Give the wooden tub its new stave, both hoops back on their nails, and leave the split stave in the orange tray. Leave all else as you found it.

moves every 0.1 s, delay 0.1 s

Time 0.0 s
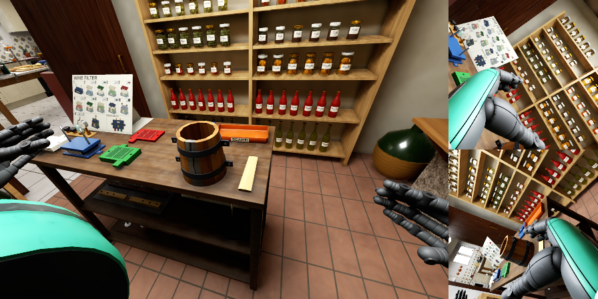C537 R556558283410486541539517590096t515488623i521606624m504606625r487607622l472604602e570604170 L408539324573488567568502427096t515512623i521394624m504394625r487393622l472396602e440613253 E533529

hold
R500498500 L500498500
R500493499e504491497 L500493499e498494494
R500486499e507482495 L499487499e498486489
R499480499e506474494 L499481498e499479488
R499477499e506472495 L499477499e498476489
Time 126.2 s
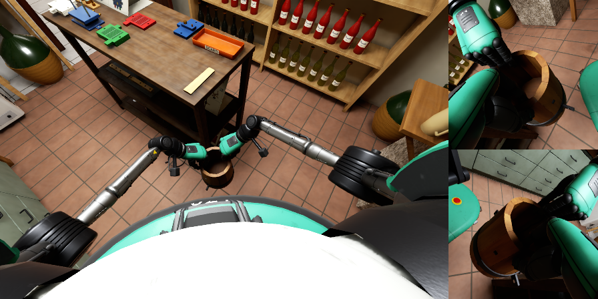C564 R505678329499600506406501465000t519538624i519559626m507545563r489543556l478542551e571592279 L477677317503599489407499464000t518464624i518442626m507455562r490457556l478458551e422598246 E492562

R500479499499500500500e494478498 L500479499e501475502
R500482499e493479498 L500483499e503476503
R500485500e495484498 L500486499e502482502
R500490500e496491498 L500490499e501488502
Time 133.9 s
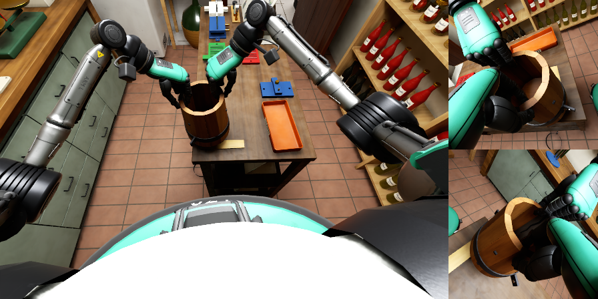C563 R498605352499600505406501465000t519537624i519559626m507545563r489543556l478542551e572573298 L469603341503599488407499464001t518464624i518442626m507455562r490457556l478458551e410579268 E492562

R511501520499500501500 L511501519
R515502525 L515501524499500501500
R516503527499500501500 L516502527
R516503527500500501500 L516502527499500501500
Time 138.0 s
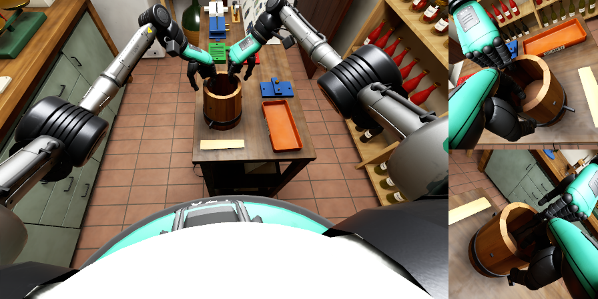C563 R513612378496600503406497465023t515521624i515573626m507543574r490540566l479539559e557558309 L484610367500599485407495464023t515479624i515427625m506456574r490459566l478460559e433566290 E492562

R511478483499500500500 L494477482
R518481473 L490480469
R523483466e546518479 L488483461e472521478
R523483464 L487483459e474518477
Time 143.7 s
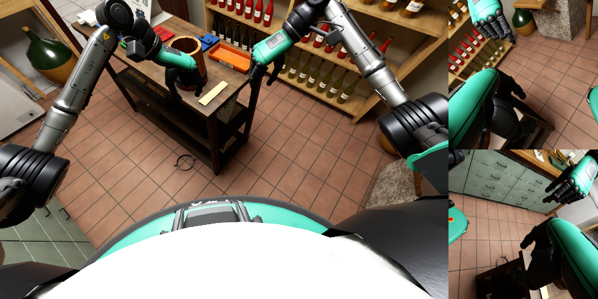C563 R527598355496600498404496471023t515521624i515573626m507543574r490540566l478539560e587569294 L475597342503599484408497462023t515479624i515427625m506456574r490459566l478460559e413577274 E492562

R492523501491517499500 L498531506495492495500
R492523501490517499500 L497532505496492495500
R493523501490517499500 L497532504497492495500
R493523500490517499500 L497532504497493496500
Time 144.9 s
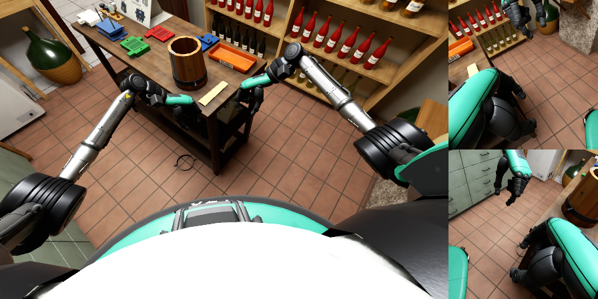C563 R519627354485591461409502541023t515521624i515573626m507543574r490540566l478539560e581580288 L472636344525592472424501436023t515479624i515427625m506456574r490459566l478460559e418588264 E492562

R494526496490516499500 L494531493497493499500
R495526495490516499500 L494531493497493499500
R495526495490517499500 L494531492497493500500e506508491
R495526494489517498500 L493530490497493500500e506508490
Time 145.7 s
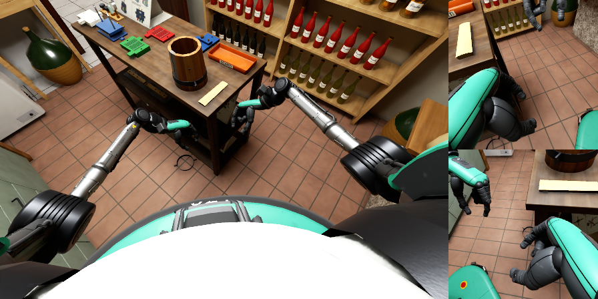C563 R513648349466577446436523573023t515521624i515573626m507543574r490540566l478539560e577587283 L467661338532589468437496423023t515479624i515427625m506456574r490459566l478460559e421593257 E492562

R496527491490516498500 L493528487497494501500
R496527490490516498500 L493528485497494501500
R497527490490516498500 L493527484497494501500
R497528489490517499500 L492527484497495502500
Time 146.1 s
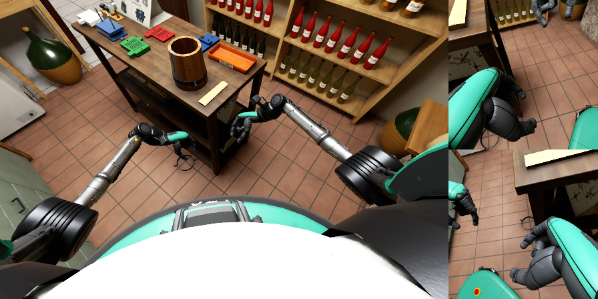C563 R511659346454569444454535582023t515521624i515573626m507543574r490540566l478539560e574590279 L464672332534588467444491418023t515479624i515427625m506456574r490459566l478460559e422595254 E492562

R497528488490517499500 L492526483497495502500
R498528486489517498500 L493525482497495502500
R498528486489517498500 L493525481497495502500
R498528485490516498500e497506491 L493525481497495502500
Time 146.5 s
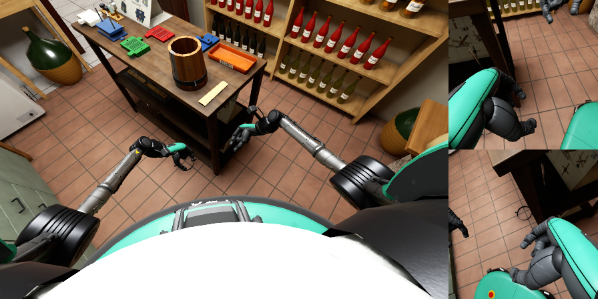C563 R510671341442562447475549584023t515521624i515573626m507543574r490540566l478539560e572594275 L461683325535587466450486414023t515479624i515427625m506456574r490459566l478460559e423596251 E492562

R499528484491516498500e497506490 L492525481497495502500
R500528483490517499500e496506489 L492524479497495503500
R499528482490517499500 L493522479497496503500
R500528481490517498500 L493523478497496503500
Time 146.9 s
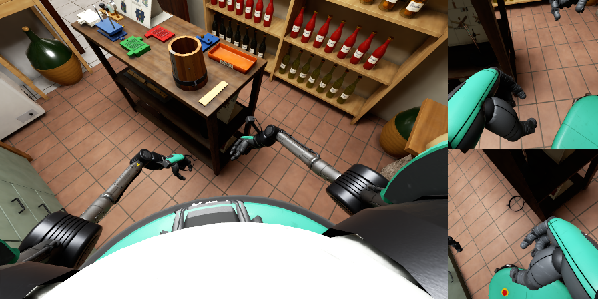C563 R509682335432556453495561579023t515521624i515573626m507543574r490540566l478539560e570596271 L458693318535587464457481412023t515479624i515427625m506456574r490459566l478460559e424598248 E492562

R500527480491517498500 L493522478497496502500
R501527479491517498500 L492522477497496503500
R501527478490517498500 L493521476497496503500
R501527477490517498500 L493520476497496503500
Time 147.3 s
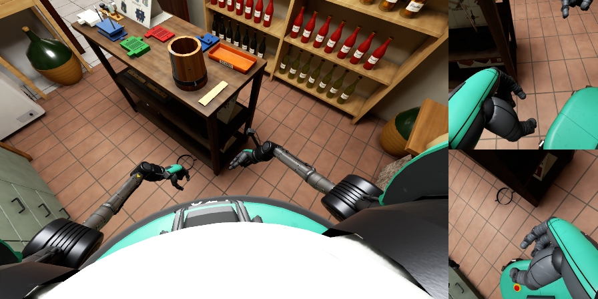C563 R508693327423551463514571569023t515521624i515573626m507543574r490540566l478539560e567599266 L455702309534586462463475411023t515479624i515427625m506456574r490459566l478460559e425599245 E492562

R501526475491517498500 L493520476497496503500
R502526474491517498500 L493519475497497503500
R502526472491517498500 L493518475497497503500
R502525471491518498500 L492517475497497503500
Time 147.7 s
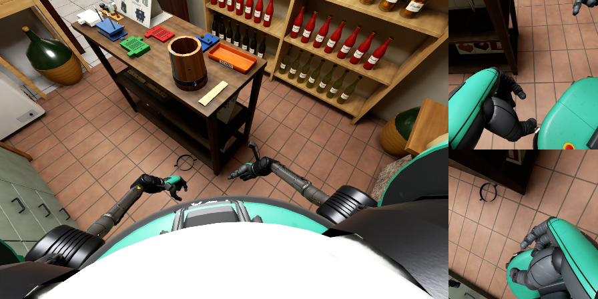C563 R509704318416549475530579553023t515521624i515573626m507543574r490540566l478539560e564601260 L452711299532586460468470410023t515479624i515427625m506456574r490459566l478460559e426600242 E492562

R502524470491518498500 L493516477497497503500
R503522469492517498500 L495511483498498503500
R503520470492515498500 L497507488
R502515478494512498500 L498503494499499501500
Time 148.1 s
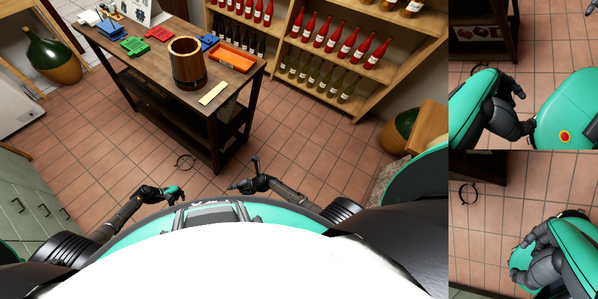C563 R510714307413548490543584534023t515521624i515573626m507543574r490540566l478539560e561603254 L449717290531585458473466410023t515479624i515427625m506456574r490459566l478460559e427601239 E492562

R501510486496508498500
R500504493 L500500501500500500500
hold
hold
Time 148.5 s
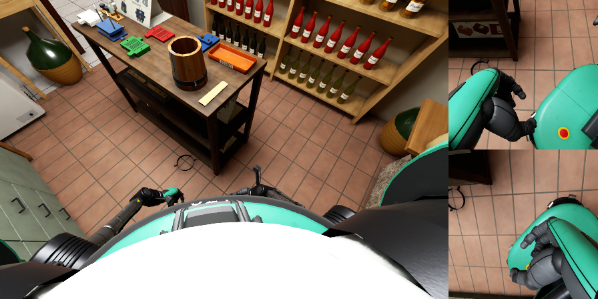C563 R510718300413550498548585523023t515521624i515573626m507543574r490540566l478539560e559603251 L449718288530585458474465410023t515479624i515427625m506456574r490459566l478460559e427601239 E492562

hold
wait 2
R501500501
R501501501
hold
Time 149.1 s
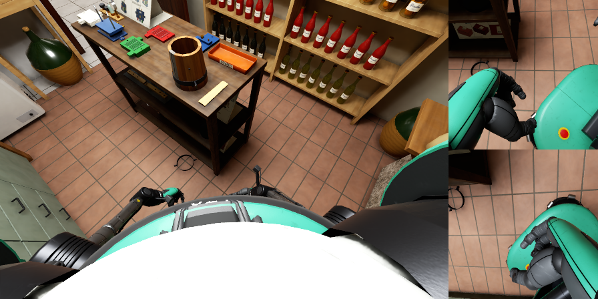C563 R510718300413550498548584523023t515521624i515573626m507543574r490540566l478539560e559603251 L449718288530585458474465410023t515479624i515427625m506456574r490459566l478460559e427601239 E492562

hold
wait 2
L501499502501499499500
L503499504502498498500
L506498507503496497500
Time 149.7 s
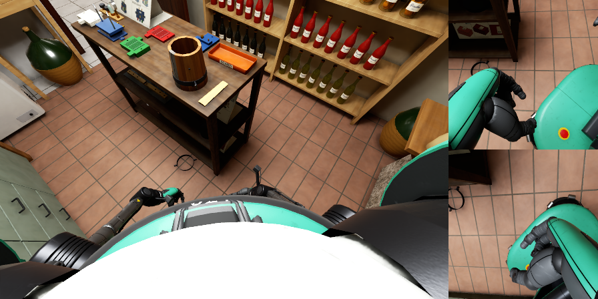C563 R510718300413550498548585523023t515521624i515573626m507543574r490540566l478539560e559603251 L449718289531585458474465410023t515479624i515427625m506456574r490459566l478460559e427601239 E492562

L508496511504494497500
L510495515505492496500
L510494518507490495500e501501499
L509493520508488494500e501500500
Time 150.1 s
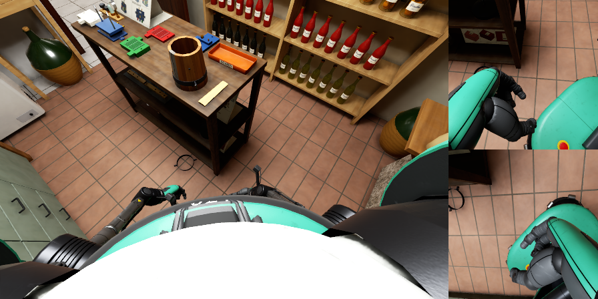C563 R510718300413550498548585523023t515521624i515573626m507543574r490540566l478539560e559603251 L452716293538586465480471406023t515479624i515427625m506456574r490459566l478460559e428601238 E492562

L506492522508485494500e501501499
L506492524508483494500e504501499
L503492524507482494500e504502498
L500492524506480495500e504502498
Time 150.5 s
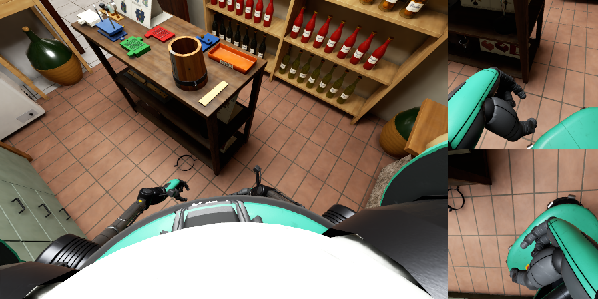C563 R510719300413550498548585523023t515521624i515573626m507543574r490540566l478539560e559603251 L456713303550585483497483402023t515479624i515427625m506456574r490459566l478460559e429601238 E492562

L496494523505478496500e504501498
L493496520504476496500e505501498
L490498516502475496500e505501498
L489501511499475496500e505501497
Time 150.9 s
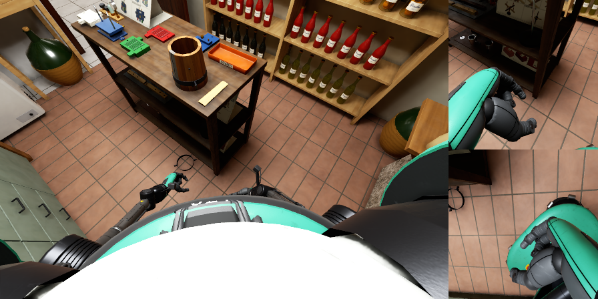C563 R510718300413550498548585523023t515521624i515573626m507543574r490540566l478539560e559603251 L454711313557582505525489404023t515479624i515427625m506456574r490459566l478460559e430602238 E492562

L488504506496475496500e505501497
L489507500493475495500e506502497
L491509495491476495500
L495511491489478494500
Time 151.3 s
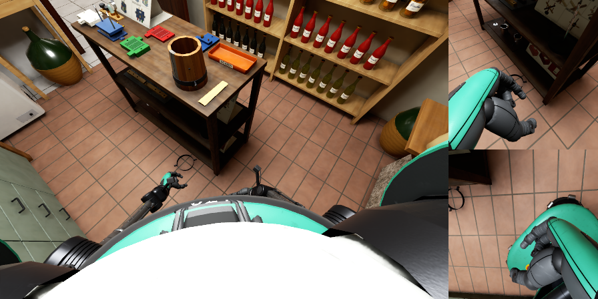C563 R510718300413550498548585523023t515521624i515573626m507543574r490540566l478539560e559603251 L450712316557579521555481419023t515479624i515427625m506456574r490459566l478460559e432602237 E492562

L499512486487479492500e505501499
L503513483486481491500e504501499
L509512480485483489500e505501498
L513511480485485488500e505501499
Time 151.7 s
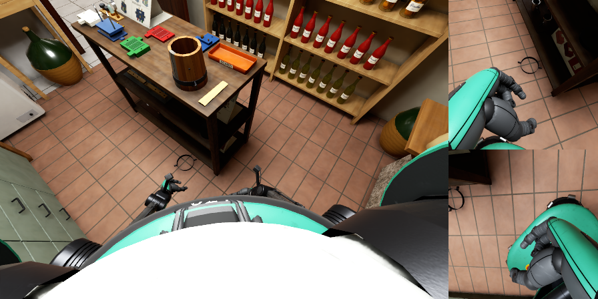C563 R510718300413550498548585523023t515521624i515573626m507543574r490540566l478539560e559603251 L449717311559577525573462443023t515479624i515427625m506456574r490459566l478460559e435603236 E492562

L518508480485487487500e504501498
L521506481486489486500e503501499
L523504483488490486500e503501499
L523501485489492486500e503500500
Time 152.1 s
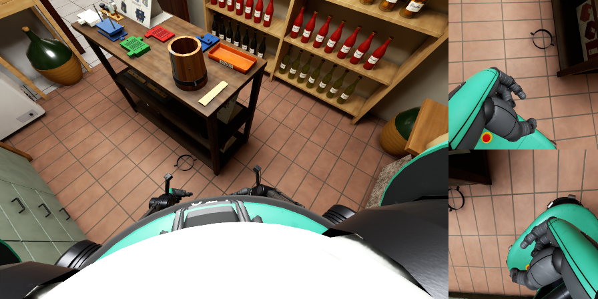C563 R510718300413550498548585523023t515521624i515573626m507543574r490540566l478539560e559603251 L456721302568570521573440467023t515479624i515427625m506456574r490459566l478460559e436603236 E492562

L523499487491493486500e503500499
L521497490492494487500
L519497492494496489500
L516496494495497490500
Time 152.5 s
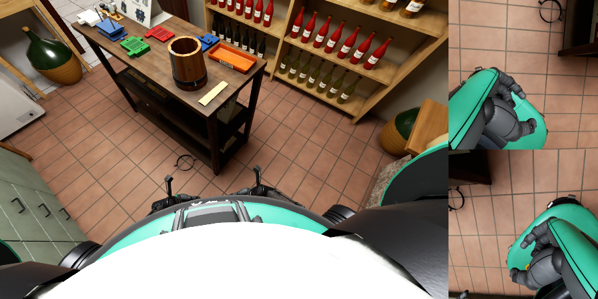C563 R510719300413550498548585523023t515521624i515573626m507543574r490540566l478539560e559603251 L466720297578559520562423483023t515479624i515427625m506456574r490459566l478460559e438603235 E492562

L513496496496497492500
L509497497497498494500
L505498498
L502499499
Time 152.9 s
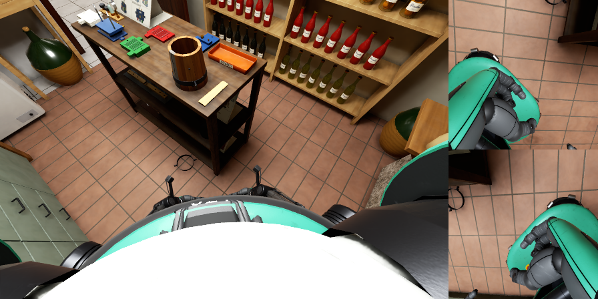C563 R510719300413550498548585523023t515521624i515573626m507543574r490540566l478539560e559603251 L472719295584551521553416490023t515479624i515427625m506456574r490459566l478460559e439603235 E492562

hold
hold
Lt503498501i500497500
Lt525488499i500484500m500499513r500501504l501501501
Lt546467488i503456492m498477542r499496528l500501514
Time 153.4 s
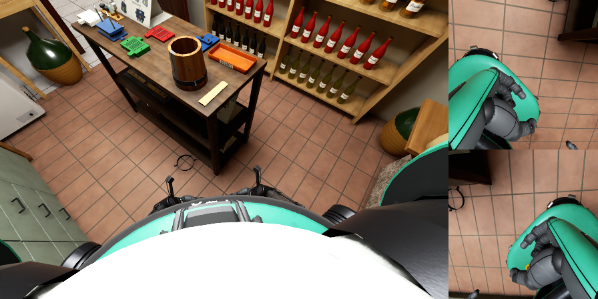C563 R510719300413550498548585523023t515521624i515573626m507543574r490540566l478539560e559603251 L472718295584550520553416491023t516479624i515427625m506456574r490459566l478460559e439603235 E492562

Lt549447471i508440478m498427547r495458553l494481539
Lt526437458i509449473m499397516r493405534l483441539
Lt495444459i508474482m500416490r494401503l478418511
Lt487467475i505492492m501459480l485435488
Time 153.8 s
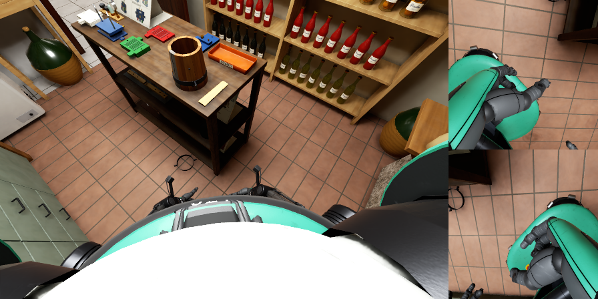C563 R510719300413550498548585523023t515521624i515573626m507543574r490540566l478539560e559603251 L472718295584550520553416491035t571430600i522368608m503392626r486421620l474443598e439603235 E492562

Lt492487489i503496495m500489491r499479484l496469482
Lt494495497m500494494r500494494l502492492
Rt503501500i500503500m499500501 Lt496498500
Rt526514498i500521499m499501514r500500502
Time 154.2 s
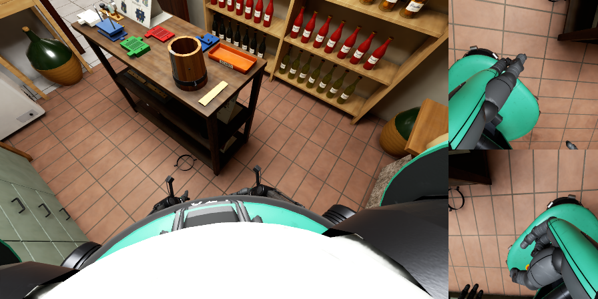C563 R510719300413550498548585523023t515521624i515573626m507543574r490540566l478539560e559603251 L472718295584550520553416491029t560398574i527358598m504350605r483356599l460378587e439603235 E492562

Rt547535487i501544491m497524543r499507531l500500511 Lt500501500r500499499
Rt549554470i507555481m497575547r495546554l493520539 Lt501500500r499499498
Rt524563457i510547475m499606513r493591538l484560540 Lt500500499
Rt495554460i509525483m501587485r494595504l480581513 Lt499499500
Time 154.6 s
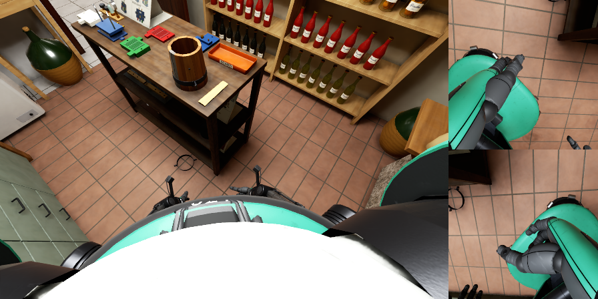C563 R510719300413550498548585523025t561550614i517614619m504566618r489546598l479539575e559603251 L472718295584550520553416491030t556397574i527357597m504347603r483354597l460378585e439603235 E492562

Rt486532476i505510491r496559482l484562490 Lr500499498
Rt493512489i503506493l496527486
Rt494504497m500503497r500508492l501508493
Rt496502500r500506494l502505496 Lt501500500r500498497 B501502499
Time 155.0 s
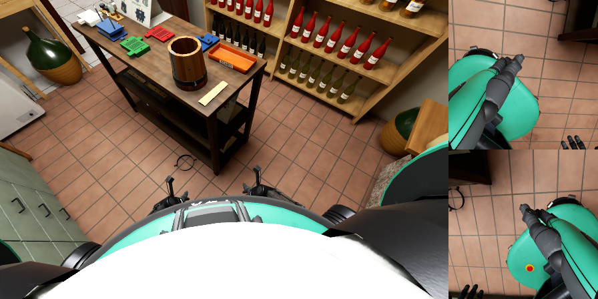C563 R510719300413550498548585523029t559602575i526640601m505652603r483639604l459618590e559603251 L472718295584550520553416491029t556396574i527357597m504347603r482357600l460378585e439603235 E492562

Ri500501499l501504496 B505508495
B511517489
L498500501500500499500t497499500 B517526482
Rt501500500 B523535476
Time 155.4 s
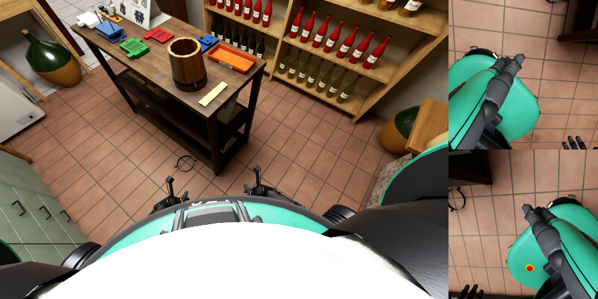C563 R509718301413550498548585523030t556604575i527643597m505654602r483645598l461622586e557603252 L471718296584551520553416490029t557396574i527357597m504347603r483358601l460378585e437603236 E492562

B528544471
Lt501501500 B533550467
Rt497501500 Lt502501500 B536555463
B539558461
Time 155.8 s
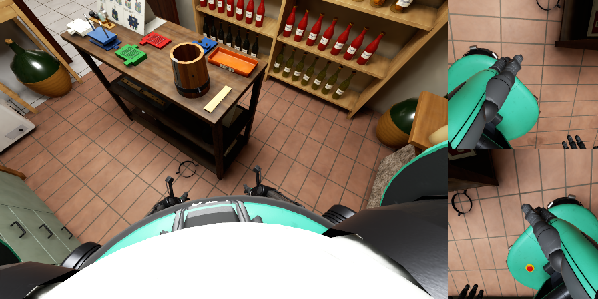C563 R510718300413550498548585523030t557603575i527643597m505654602r483645598l461623585e559603252 L472718295584550520552415490028t554395574i527357597m504347603r483358601l460378585e438603235 E492562

B540560460
Rt501500500 B540559460
B539558461
L501500500 B536554463
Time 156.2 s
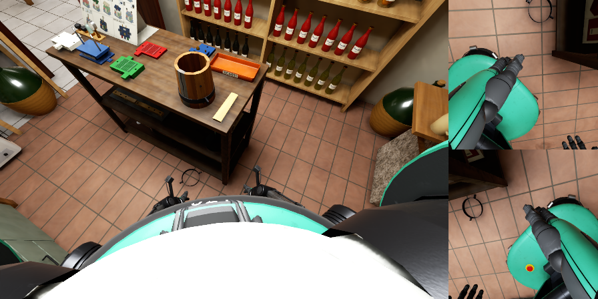C563 R511718300413550498548584523029t554604575i527643597m505654602r483645598l461623585e559603251 L472718295584550520552415490029t556396574i527357597m504347603r483358601l460378585e439603235 E492562

Rt501500500 B533549466
B528543471
B523536477
Rt497501500 B517527483
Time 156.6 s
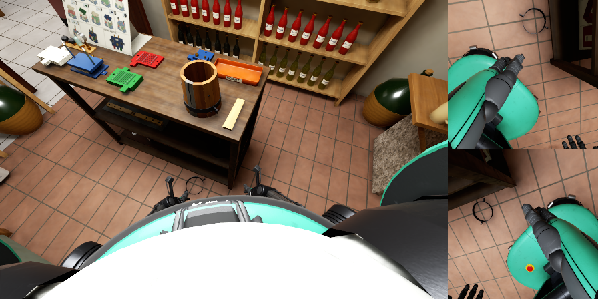C563 R511719300414550498548584523030t557604575i527643597m505654602r483645598l461623585e560603251 L473718295584550520552415490029t556396574i527357597m504347602r483358601l460378585e439603235 E492562

B511517489
B505508494
Rt502499500 B502507495
Rt502499500 B504515490
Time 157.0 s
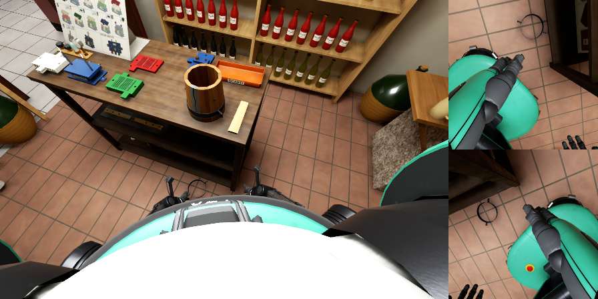C563 R511719300414550498549584523029t554605575i527643597m505654602r483645598l461623585e560603251 L473718295585549520552415491029t556396574i527357597m504347602r483358601l460378585e440603235 E492562

B508527483
B512538475
B515547469
B518555464
